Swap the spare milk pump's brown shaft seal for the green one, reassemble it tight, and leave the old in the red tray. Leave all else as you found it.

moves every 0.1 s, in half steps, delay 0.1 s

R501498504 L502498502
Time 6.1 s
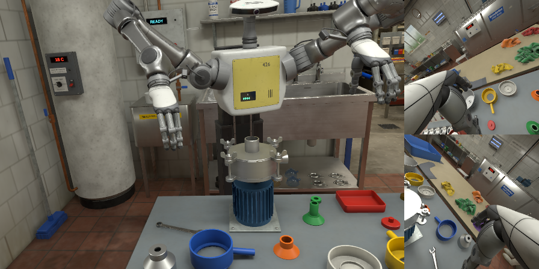C519 R474568448500600500526500403104t509490633i525612635m507613635r489613631e427478541 L609547450500600500475500597104t509510633i525388635m506387635r489387631e669492533

R501494504 L502494502
R501482504e501486494 L501484504e498488498
R502466502e501470494 L501468504e500470498
R501450504e503456495 L501454504e498458498
R501442504e511446498 L501444504e498456498
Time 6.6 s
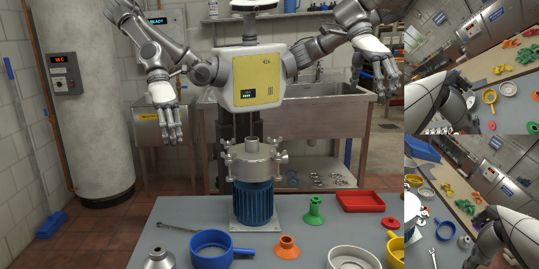C519 R474564448500600500526500403104t509490633i525612635m507613635r489613631e427475542 L609543450500600500475500597104t509510633i525388635m506387635r489387631e669489533

R501444504e509446498 L502444502e498456498
R502450502e503454495 L504452503e498458498
R502456502e499460494 L502458502e498460498
R500458502e501460494 L502458502e498462498
R501456504e503458495 L502456502e498460498
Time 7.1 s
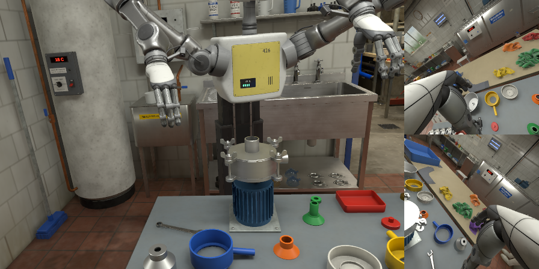C519 R474551448500600500526500403104t509490633i525612635m507613635r489613631e428462542 L609530450500600500475500597104t509510633i525388635m506387635r489387631e669477533

R501456504e501458494 L501456504e498460498
R501456504e499460494 L501456504e499460496
R501458504e498462491 L501458504e499462496
R501466504e494468489 L502468502e501464496
R501480504e494480489 L502480502e501476496
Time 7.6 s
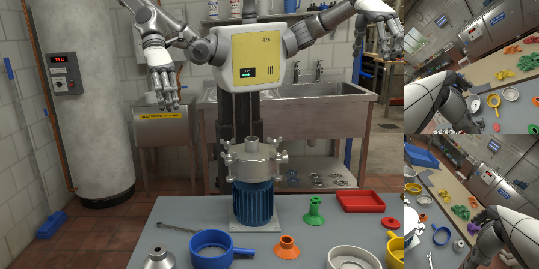C519 R474541448500600500526500403104t509490633i525612635m507613635r489613631e428451542 L609519451500600500475500597104t509510633i525388635m506387635r489387631e669466533

hold
hold
hold
hold
hold
R501496504 B499498495
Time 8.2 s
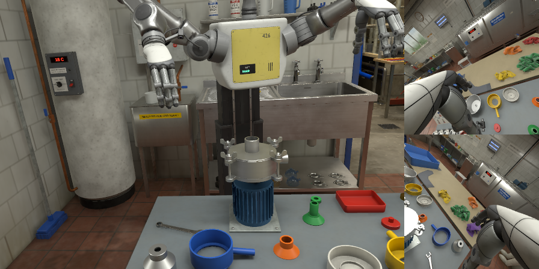C519 R474540448500600500526500403104t509490633i525612635m507613635r489613631e427449541 L609518450500600500475500597104t509510633i525388635m506387635r489387631e669463533

B495492482
B490485464
B485478448
B482474437
B480471431
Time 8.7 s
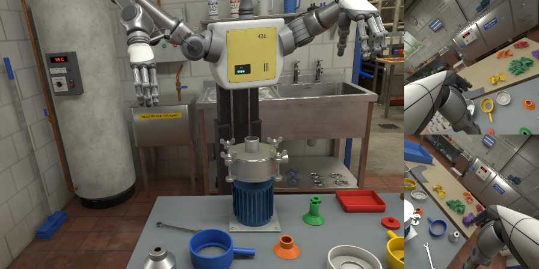C519 R456539457499600501517501401104t509490633i525612635m507613635r489613631e416449555 L591519447499600500483500599104t509510633i525388635m506387635r489387631e656463524

L498498504 B480471431
B482474437
B485479448
B490485463
B495493481
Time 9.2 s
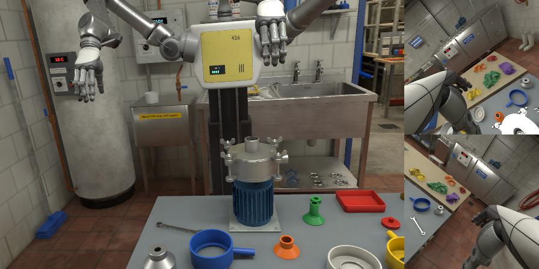C519 R409540488501600500494500400104t509490633i525612635m507613635r489613631e394449592 L537518449501600500506500600104t509510633i525388635m506387635r489387631e621463508

hold
hold
hold
hold
hold
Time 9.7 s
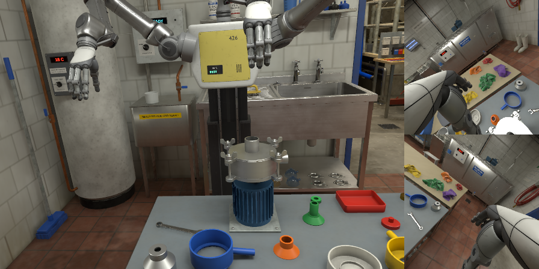C519 R405539493500600500491500400104t509490633i525612635m507613635r489613631e392449597 L532519449500600500509500600104t509510633i525388635m506387635r489387631e616463506

hold
hold
hold
E500501
E503514
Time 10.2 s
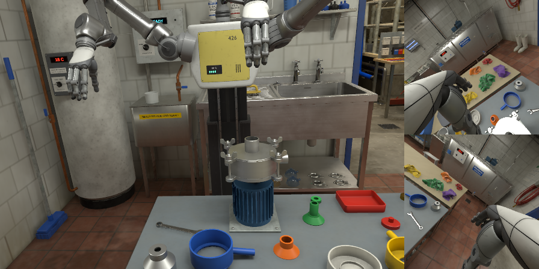C519 R404539493500600500491500400104t509490633i525612635m507613635r489613631e392449597 L531518450500600500509500600104t509510633i525388635m506387635r489387631e616463506

E507538
E512563
E514572
E511558
hold
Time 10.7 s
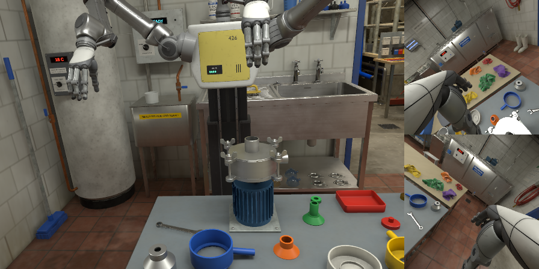C519 R404539493500600500491500400104t509490633i525612635m507613635r489613631e392449597 L531518450500600500509500600104t509510633i525388635m506387635r489387631e616463506

hold
hold
hold
hold
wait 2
L500498504
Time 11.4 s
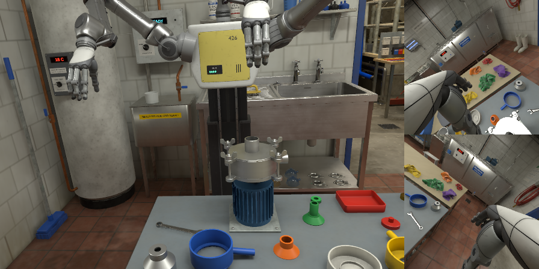C519 R404539493500600500491500400104t509490633i525612635m507613635r489613631e392449597 L531518450500600500509500600104t509510633i525388635m506387635r489387631e616463506

L497502510505500506500
L490506519509498511500
L485512528516496519500
L476512538521494526500e508516495
L467512549529490533500e512518497
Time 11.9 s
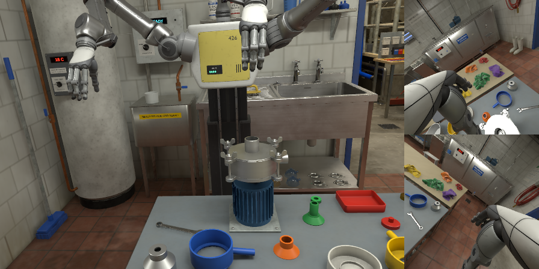C519 R404539493500600500491500400104t509490633i525612635m507613635r489613631e392449597 L528520454491599508508493599104t509510633i525388635m506387635r489387631e617465506

L460510560536486539500e514524495
L456502566543484546500e520534494
L453492571551480551500e524538494
L451478571559474555500e526540496
L452464569568470556500e528546495
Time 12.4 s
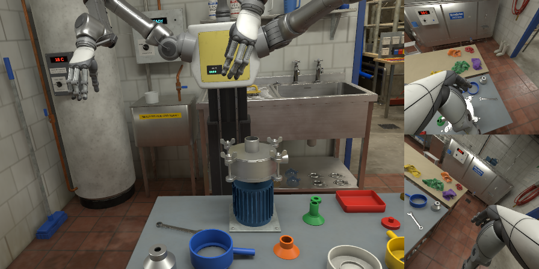C519 R404539493500600500491500400104t509490633i525612635m507613635r489613631e392449597 L514520471453580537503459591104t509510633i525388635m506387635r489387631e621471505

L458446560576464559500e530552497
L464430546584458560500e534554501
L475418529592454560500e534554503
L488412505600452557500e537558505
L502410482608450554500e537560507
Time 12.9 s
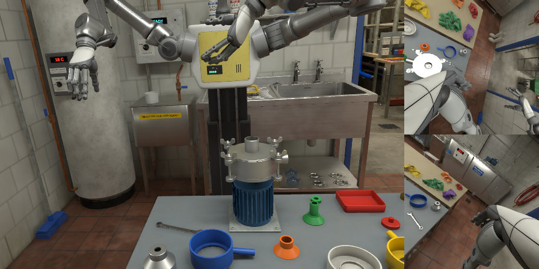C519 R404539493500600500491500400104t509490633i525612635m507613635r489613631e392449597 L502501483412512545511411544104t509510633i525388635m506387635r489387631e629482505

L520414452616448553500e537560511
L537424426622446553500e542560516
L555444404628442552500e542562520
L572474389633442548500e542558524
L585512383639446545500e543554528
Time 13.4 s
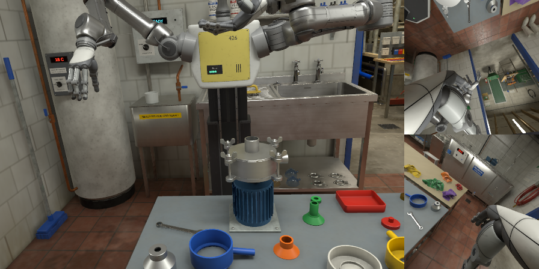C519 R404539493500600500491500400104t509490633i525612635m507613635r489613631e392449597 L510481463414455476551423462104t509510633i525388635m506387635r489387631e639494509

L594550391641448543500
L597586404642452539500
L595614425642454535500
L590636453638458533500
L585650484635458529500e534534537
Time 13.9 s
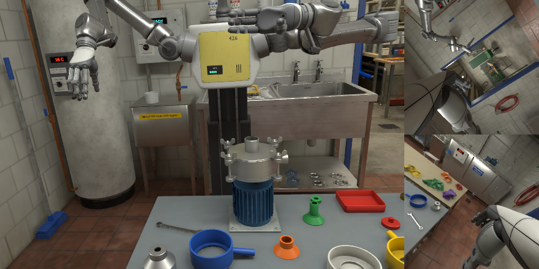C519 R404539493500600500491500400104t509490633i525612635m507613635r489613631e392449597 L534502435449509415586514450104t509510633i525388635m506387635r489387631e650506517

L584652512628456520500e534530539
L582632534611456507500e532522539
L579604549590458495500e528522538
L574582555575462489500e523512532
L568570562565466488500e519508528
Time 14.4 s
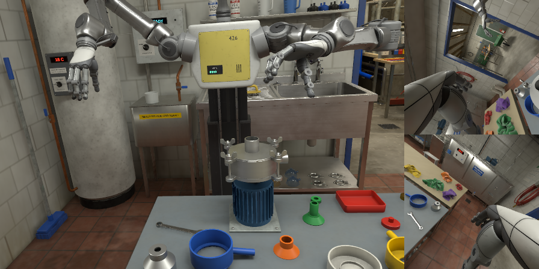C519 R404539493500600500491500400104t509490633i525612635m507613635r489613631e392449597 L556538442473579445589543518104t509510633i525388635m506387635r489387631e659513528

L562562564559468486500e519508528
L558550565551472485500e514502523
L550542564545476486500e510502517
L544532556537478488500e510506517
L537524549531482489500e509504515
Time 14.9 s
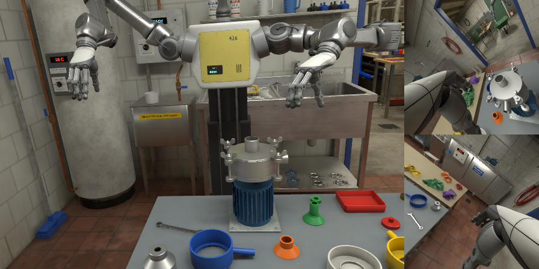C519 R404539493500600500491500400104t509490633i525612635m507613635r489613631e392449597 L571553459492598483582516555104t509510633i525388635m506387635r489387631e664515536

L530518541525486490500e503502506
L523510530517490492500e500500502
L514506519512494495500e500500500
L507502511e500504500
Le498500496
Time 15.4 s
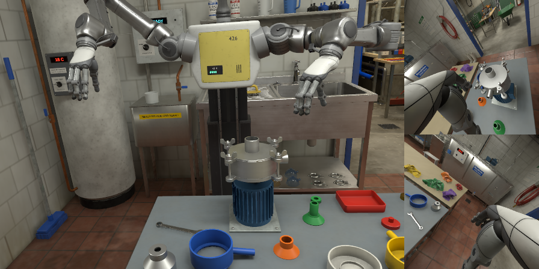C519 R404539493500600500491500400104t509490633i525612635m507613635r489613631e392449597 L578557468499600500577500564104t509510633i525388635m506387635r489387631e666515539

hold
hold
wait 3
L500498504
hold
hold
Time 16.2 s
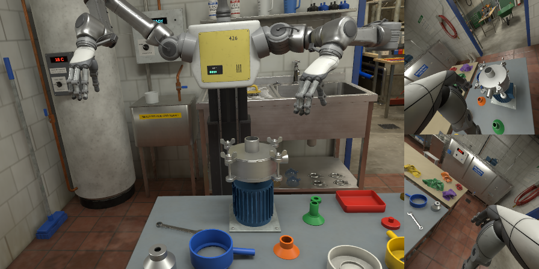C519 R404539493500600500491500400104t509490633i525612635m507613635r489613631e392449597 L578557468500600500577500564104t509510633i525388635m506387635r489387631e666515539

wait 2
R496500504e490510501
R491500507498502498500e479522510
R485504507495502494500e469536517
R485508507495502492500e460550520
R486514505495502492500e450568521
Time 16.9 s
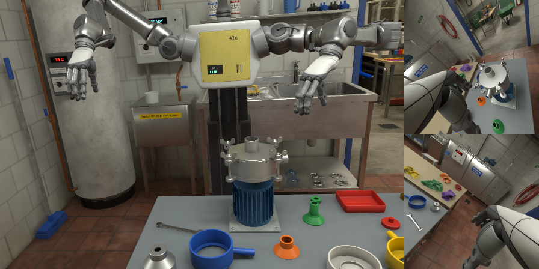C519 R402540494503600498490499401104t509490633i525612635m507613635r489613631e389453600 L578557468499600500577500564104t509510633i525388635m506387635r489387631e666514539

R496522502495502490500e443586515
R508532495495498488500e442602504
R527540487497492488500e441616492
R548546477499488488500e445630471
R575550467499482488500e453636448
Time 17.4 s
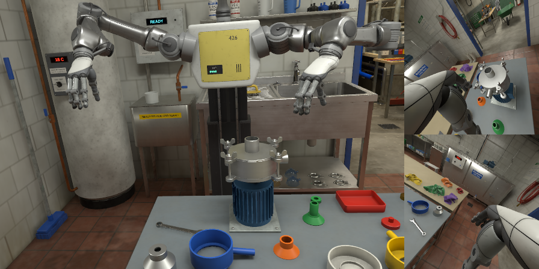C519 R405548492512599495492496400104t509490633i525612635m507613635r489613631e376474603 L578557468500600500577500564104t509510633i525388635m506387635r489387631e666514539

R600548456499476490500e466636421
R624540452499470492500e482624399
R644530452502464496500e500610377
R659520457500460500500e517590366
R663508464499458506500e533568360
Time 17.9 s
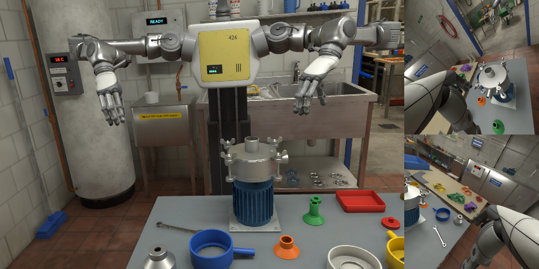C519 R434559480519598501517497402104t509490633i525612635m507613635r489613631e369505582 L577557468500600500577500564104t509510633i525388635m506387635r489387631e666514539

R662502476497458510500e545552363
R655494487495458513500e558532366
R640490495493462513500e557516384
R623490502493466513500e559506398
R601488506493470513500e556498414
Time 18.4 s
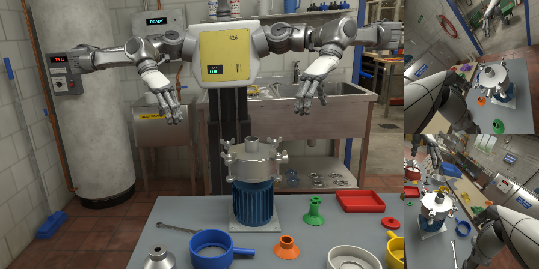C519 R473559475508600503551498414104t509490633i525612635m507613635r489613631e380516548 L578557468500600500577500564104t509510633i525388635m506387635r489387631e666514539

R579488509495476511500e548492433
R553492509497484508500
R529496507498490504500
hold
hold
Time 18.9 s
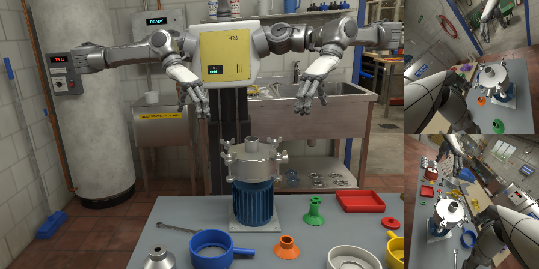C519 R489557476500600500564501424104t509490633i525612635m507613635r489613631e391515533 L578557468500600500577500564104t509510633i525388635m506387635r489387631e666514540

hold
R498498502
hold
R498496504
hold
hold
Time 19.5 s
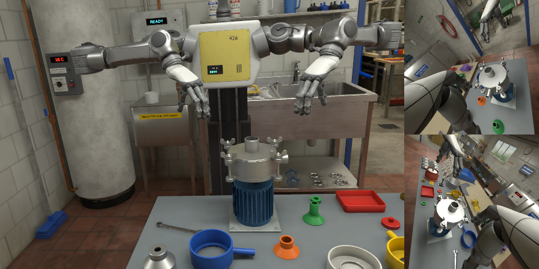C519 R488557476500600500564500424104t509490633i525612635m507613635r489613631e391515533 L578557468500600500577500564104t509510633i525388635m506387635r489387631e666514540

hold
Lt500497501i500497499m500499500
Lt503477505i501486494m500491499r500497499
Lt510438501i503471483m499476495r498485495
Lt517408482i503465475m499460485r495472487
Lt517415468i503470474m498464482r493466479
Lt512443466m499475482r495479486
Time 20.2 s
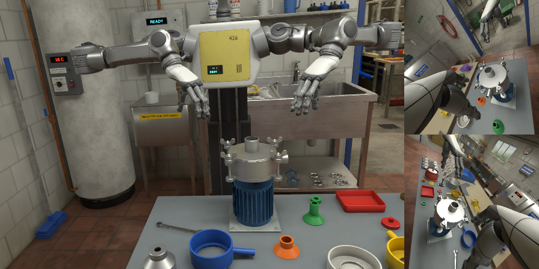C519 R488557476500600500564500423104t509490633i525612635m507613635r489613631e391515533 L578557468500600500577500564074t518452636i527362621m506362630r486371626e666514540

Li501493492m499487488r497489491
Li499503502m500495495
Lt499504499i493525520m499521515r500508506
Lt496522500i489557529m499574523r503553520
Lt494542492i492582521m501607489r506597496
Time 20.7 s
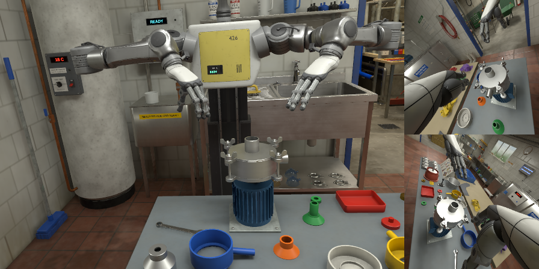C519 R488557476500600500564500423104t509490633i525612635m507613635r489613631e391515533 L578557468500600500577500564032t530396602i526356617m505341616r481350612e666514540

Lt494546484i497566507m503586455r507590459
Li502543498m503541448r506551446
Lt499511486i502520496
Lt500504495i500507498
Lt500503497i500505499r500500494
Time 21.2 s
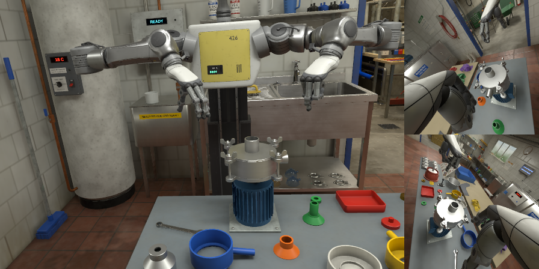C519 R488557476500600500564500423104t509490633i525612635m507613635r489613631e391515533 L578557468500600500577500564000t523449590i519444636m507452582r489457577e666514540

Rt500503501i500503499m500501500 Li500504499
Rt503523505i501514494m500509499r500503499 Li500503499
Rt510562501i503529483m499524495r498515495
Rt517592482i503535475m499540485r495528487
Rt517585468i503530474m498536482r493534479
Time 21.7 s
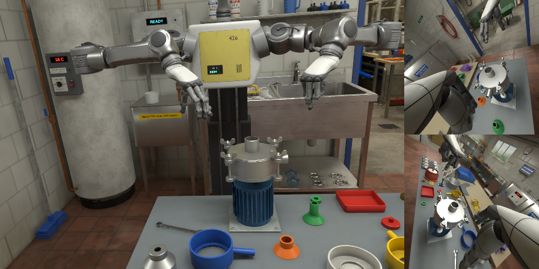C519 R488557476500600500564500423094t512515638i526627629m506624634r488618630e391515533 L578557468500600500577500564000t523452587i519450634m507453580r489457571e666514540

Rt512557466i502516484m499522486r495521486
Rm499512489r497511491
Ri499499501m500505495
Rt499496499i493478517m499480514r500493505
Rt496478500i489445528m499427521r502450520
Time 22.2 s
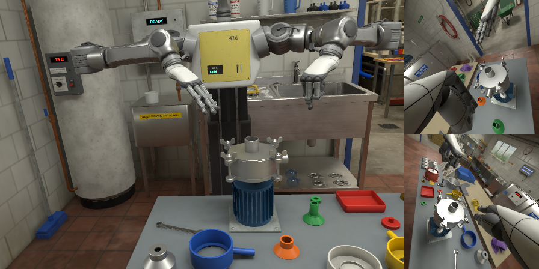C519 R488557476500600500564500423037t530604602i528651610m505663613r481652610e391515533 L578557468500600500577500564000t523452587i519450634m507453580r489457571e666514540

Rt494458492i492417521m501393487r506405498
Rt494454484i497433508m503415454r507407458
Ri502457498m503460449r506446447
Rt499489486i501480496
Rt500496496
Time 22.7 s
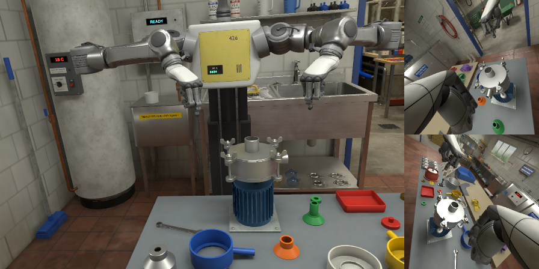C519 R488557476500600500564500423000t523554592i518562637m506549589r489544585e391515533 L578557468500600500577500564000t523452587i519450634m507453580r489457571e666514540

Rt500497498i500495498m500499497r500500494
R507502505t500497498m500500499r500501495 L492500499
R521508508i501497499 L479502492
R543524512498500500500i500497499 L458510478
R566540516 L434520464
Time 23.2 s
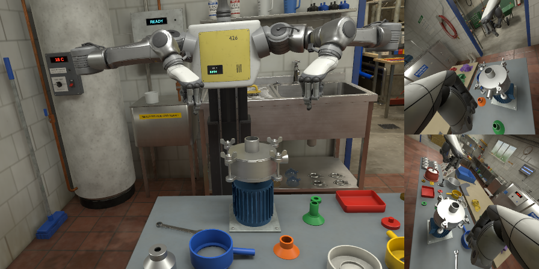C519 R490558477500600501564500423000t523548587i519552634m507547580r489543572e392516532 L576557467499600500577500564000t523452587i519450634m507453580r489457571e665516538

R578558519 L417530454
R576568519 L411540450498498498500
R564572518 L413550454
R546568516 L420558459
R525556510498502500500 L437562468
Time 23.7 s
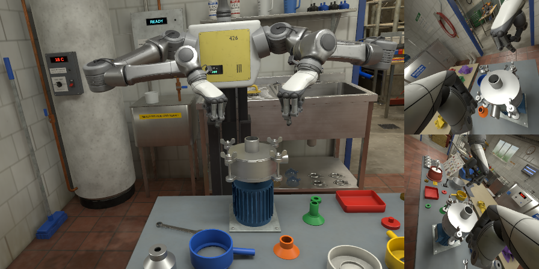C519 R508573480500600500564500423000t523548587i519549633m507547580r489543571e405531522 L557566456500600501576499564000t523452587i519450634m507453580r489457571e649529519

R511544507 L456562480
R502530504 L477554490
R500518502e500506502 L490542497
R500508502e500498500 L498528500
R498502502e500498500 L500520502
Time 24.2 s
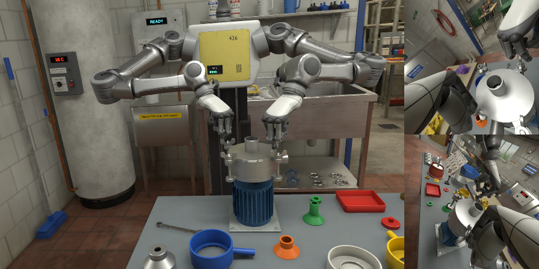C519 R511583481500600500564500423000t523548587i519549633m507547580r489543571e409540522 L547581450500600500576500565000t523452587i519450634m507453580r489457571e640540514

Re500500500 L500510502
hold
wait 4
L498498504
hold
hold
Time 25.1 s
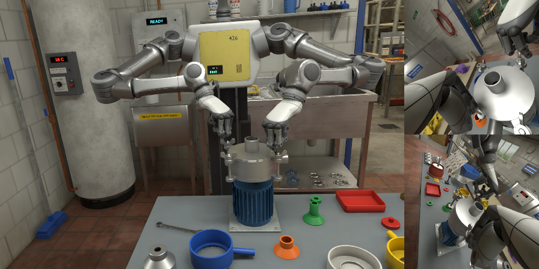C519 R511584481500600499564500423000t523548587i519549633m507547580r489543571e409539522 L547584450500600500576500565000t523452587i519450634m507453580r489457571e640542515

L498498502
hold
R498500500 L496496500
R489498495 L487496493
R481498486 L478498484
R481498472 L483498467
R490498459i500501501 L494498456
R510500455 L518498454i500498501
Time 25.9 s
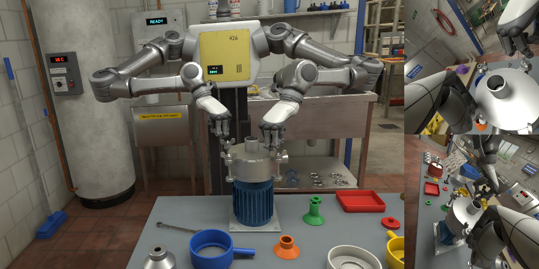C519 R509584478500600499564500423000t523548587i519547632m507547580r489543571e407538523 L544584447500600500576500564000t522452587i519452633m507453580r489457571e636542512

R532500461i499504502 L541498466i500497501
R549500485i499506502 L558498493i499496501
R553498511i499507502 L558498523i499497501
R542496538 L539498549i499499500
R523496554i499506502 L510498561i500499500
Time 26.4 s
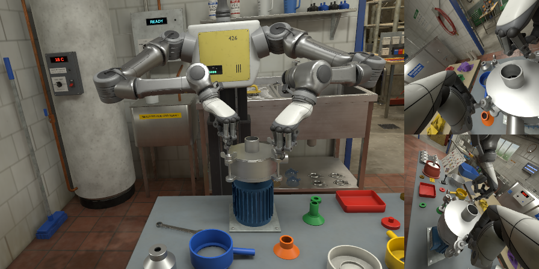C519 R516584471500600500564500423000t522547587i519549634m507547580r489543571e415539518 L552583441500600500576500565000t523452587i518444636m507453580r489457571e640540514

R493498557i499506502 L477498554i501504499
R469500549 L451498537i500503499
R450500527 L440498508i500502499
R444500499i500496499 L444500479i500501500
R451500472i500494498 L466500455
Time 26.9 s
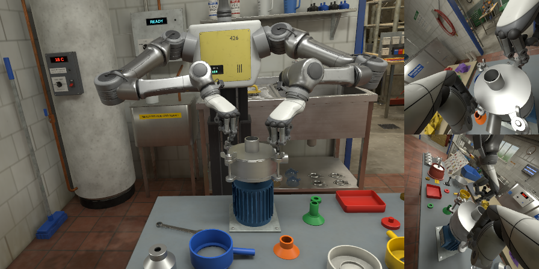C519 R515583482500600499564499423000t522548587i518559637m507547580r489543571e411541521 L548583451500600499576500565000t523452587i519451633m507453580r489457571e640542515

R463500449i499497499e486474501 L491500443i499496502
R495500446i500498500 L523500450i499495502
R522498452 L548498471i499495502
R546498474 L561498504i499497501
R556498499 L555498531
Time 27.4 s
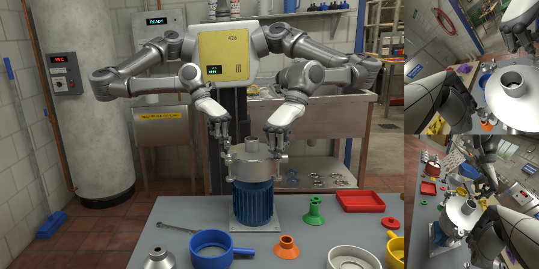C519 R509584472500600500564500423000t522548587i519549634m507547580r489543571e409537521 L547583440500600500577500564000t523452587i519448635m507453580r489457571e636540511

R551498527i499503501 L529498551
R533496547i499504501 L500498560
R505496556 L469498549
R481498554 L447498531i501504499
R457500536i499502501 L440498500i501505499
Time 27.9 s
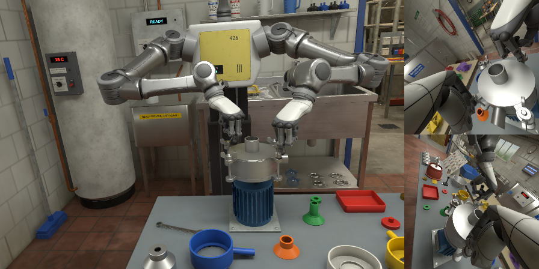C519 R519583477500600499564500423000t522548587i518553635m507547580r489543571e416540518 L553583449500600499576501565000t523452587i518445636m507453580r489457571e643541518

R445500515 L447498473
R448498485 L473498452
R460500464i500498500e478474506 L501500446i499495502
R485498449i500499500 L534500459i499494502
R511498447 L552498479i499494502e525478510
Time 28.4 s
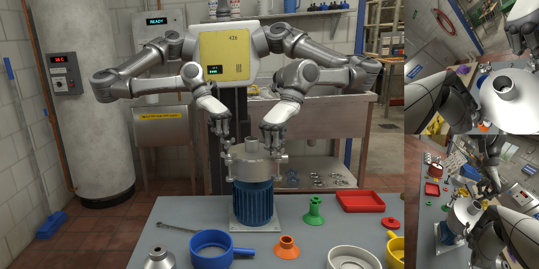C519 R509583479500600499564499423000t522548587i519551634m507547580r489543571e407538523 L544583443500600500576500565000t523452587i520453633m507453580r489457571e634542511

R537500462 L557498509e538482522
R551500485i499505502 L548498536i499500500
R551498513i499505502 L521498556i499497501
R542496536 L494498559i499499500
R519496552 L462498544i500502499
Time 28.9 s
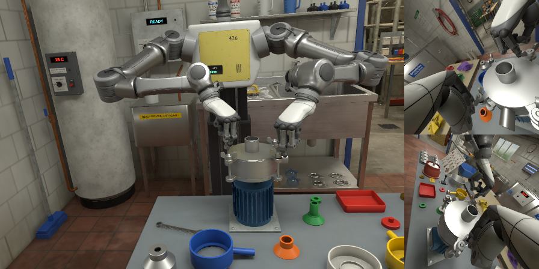C519 R516584471500600500564500423000t522548587i518552635m507547580r489543571e415538518 L554583445500600499576500565000t523452587i517442636m507453580r489457571e643539517

R491498557 L438500526i500503499
R464498546i500499500 L437498494i500502500
R448500525i500499500 L449500469i499500500
R445500497i501494498 L479500448i500501500
R453500472i500496499 L511500447
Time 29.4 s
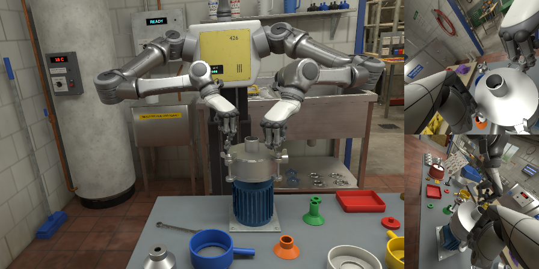C519 R514583482500600499564499423000t522548587i518558636m507547580r489543571e411540521 L544583448500600500576500565000t523452587i519449634m507453580r489457571e637542513

R473500452i501494498 L541496464i500501500
R497498448i500499500 L555496491
R526496459 L552498521i500499500
R544494476 L536498545
R546496500e542500472 L507496554
